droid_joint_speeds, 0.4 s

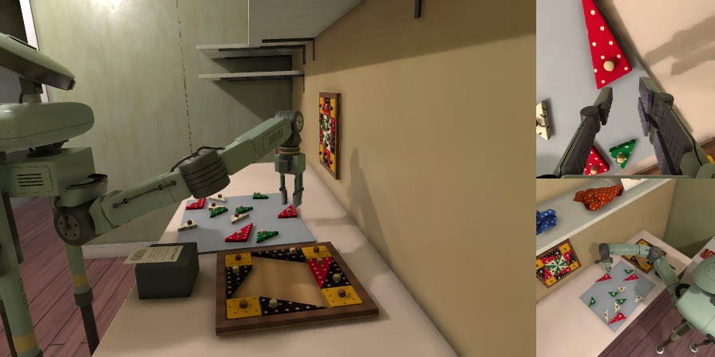R joints 21 110 -83 73 -73 102 -2, 780 181 75, 0 0 -100, 84 -54 0, 32. Torso joints 519. Base. Camera 668 -890 426, 4 97 -25, 100 -5 -4

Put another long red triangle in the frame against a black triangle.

[-0.16, -0.02, -0.05, -0.05, -0.01, -0.05, 0.19, 0.74, 0.000, 0.000, 0.000, 0.000]
